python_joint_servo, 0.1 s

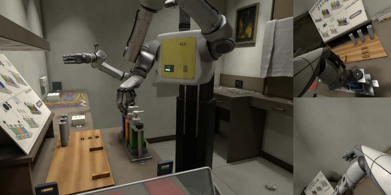R joints -28 45 55 113 -79 43 -123, 410 -560 375, 76 65 -3, 65 -76 -9, 104, tips 9 -10 133, 25 112 135, 7 113 135, -11 113 131. L joints 126 17 -118 117 -115 55 -46, 466 -39 147, 0 1 -100, -100 3 0, 27, tips 15 -28 134, 25 -73 136, 5 -68 134, -11 -46 60. Torso joints 723. Base. Camera 1032 573 361, -74 -65 -20, -66 75 -1
right.servo_j([-0.486, 0.785, 0.958, 1.980, -1.385, 0.753, -2.141])
right.gripper.move(0.104)
right.move_thumb(0.009, -0.010, 0.133)
right.move_index(0.025, 0.112, 0.135)
right.move_middle(0.007, 0.113, 0.135)
right.move_ring(-0.011, 0.113, 0.131)
left.servo_j([2.198, 0.300, -2.054, 2.044, -2.009, 0.957, -0.797])
left.gripper.move(0.027)
left.move_thumb(0.015, -0.028, 0.134)
left.move_index(0.025, -0.073, 0.136)
left.move_middle(0.005, -0.068, 0.134)
left.move_ring(-0.011, -0.046, 0.060)
torso.move(0.723)
base.move(0.000, 0.000, 0.000)

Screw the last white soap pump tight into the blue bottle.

left.servo_j([2.195, 0.301, -2.053, 2.044, -2.010, 0.956, -0.792])
left.gripper.move(0.044)
left.move_thumb(0.014, -0.019, 0.133)
left.move_index(0.025, -0.081, 0.135)
left.move_middle(0.006, -0.083, 0.134)
left.move_ring(-0.011, -0.045, 0.066)
